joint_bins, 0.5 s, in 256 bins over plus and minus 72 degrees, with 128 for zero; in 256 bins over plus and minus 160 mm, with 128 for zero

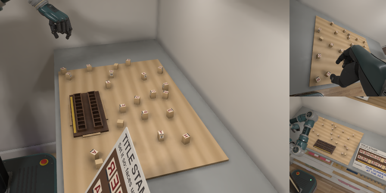R joints 114 -2 -103 122 -95 98 -32, 350 97 195, -1 0 -100, 89 -46 0, 20, tips 15 21 124, 16 69 124, 6 43 74, -10 40 66, -21 39 59. Torso joints 679. Base. Camera 390 -1030 643, 23 78 -58, 96 -27 1

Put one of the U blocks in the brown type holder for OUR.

99 129 110 125 107 134 152 55 127 120 130 127 140 131 128 128 130 128 128 129 128 128 129 126 128 128 128
